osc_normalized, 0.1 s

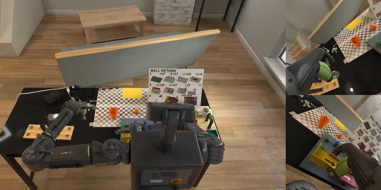R 335 126 97, -1 -1 -100, 100 0 -1, 46, tips 16 16 125, 24 77 125, 6 77 125, -10 42 56, -22 41 51. L 403 423 226, 1 0 -100, -100 0 -1, 19, tips 15 -23 124, 15 -70 125, 7 -43 74, -10 -40 66, -22 -39 59. Base. Camera -424 151 1247, 70 -6 -71, -4 -100 5

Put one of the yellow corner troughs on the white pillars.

[-0.001, -0.001, -0.009, 0.000, 0.000, 0.000, 0.35, 0.000, 0.000, 0.000, 0.000, 0.000, 0.000, 0.000, 0.000, 0.000, 0.000, 0.000, 0.000, 0.000, 0.000, 0.000, 0.000, 0.000, 0.000, 0.000, 0.000, 0.000, 0.61, 0.000, 0.000, 0.000, 0.000, 0.000, 0.000, 0.000, 0.000, 0.000, 0.000, 0.000, 0.000, 0.000, 0.000, 0.000, 0.000, 0.000, 0.000]
